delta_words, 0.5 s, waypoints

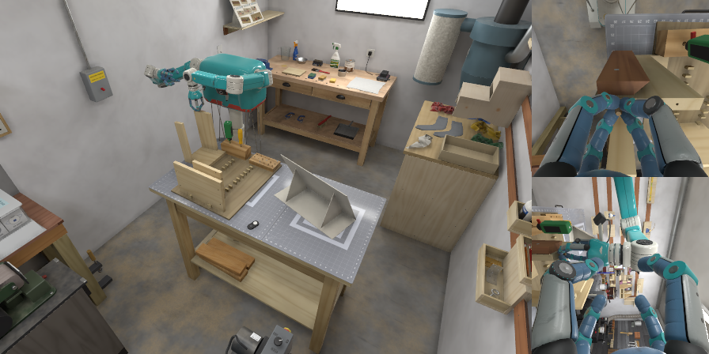R -567 714 1844, 86 0 -51, -36 -71 -61, 56, tips 0 -34 123, 35 0 123, 0 35 123, -35 0 123. L -424 867 1727, 6 100 -4, 97 -5 23, 4, tips 0 7 121, 9 0 122, 0 -11 123, -9 0 122. Base. Camera 2123, 0 63 77, 100 0 0

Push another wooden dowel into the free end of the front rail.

R left 1 near 1 close 1t500501500i500500500m500499500r500500500 L right 52 up 37 near 42 tipaway 0 open 7t500505501i503500500m500497499r496500500 B500500500
